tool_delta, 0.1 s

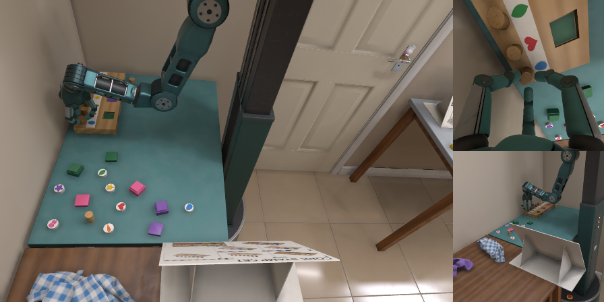R -409 850 792, -2 100 1, 67 2 -74, 29, tips 0 -24 151, 18 10 151, -20 11 151. Base. Camera 919, 13 77 63, 99 -16 0

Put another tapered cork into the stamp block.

R487527485499501496519t500492501i509506501m492505501 B500500500
